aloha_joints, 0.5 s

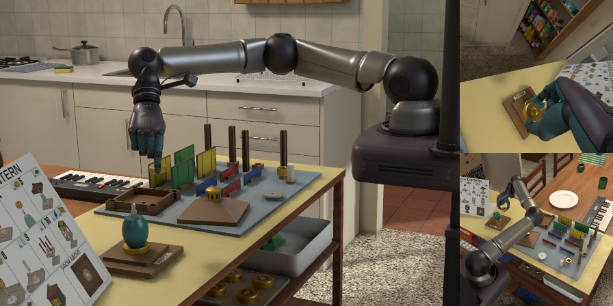R joints 14 83 87 65 -46 80 -75, 542 280 1050, -1 0 -100, -55 84 1, 19, tips 15 23 124, 15 70 125, 7 45 63, -10 43 56, -22 42 51. Torso joints 795. Base. Camera -281 1506 1460, 45 -86 -26, -89 -46 -3
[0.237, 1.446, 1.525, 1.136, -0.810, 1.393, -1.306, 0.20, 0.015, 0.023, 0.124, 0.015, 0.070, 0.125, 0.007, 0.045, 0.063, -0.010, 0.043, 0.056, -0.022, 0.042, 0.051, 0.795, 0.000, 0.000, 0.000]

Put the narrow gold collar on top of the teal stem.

[-0.065, 1.511, 1.503, 0.843, -0.834, 1.433, -1.404, 0.04, 0.016, 0.033, 0.121, 0.017, 0.059, 0.123, 0.007, 0.045, 0.063, -0.011, 0.042, 0.057, -0.022, 0.042, 0.051, 0.795, 0.000, 0.000, 0.000]
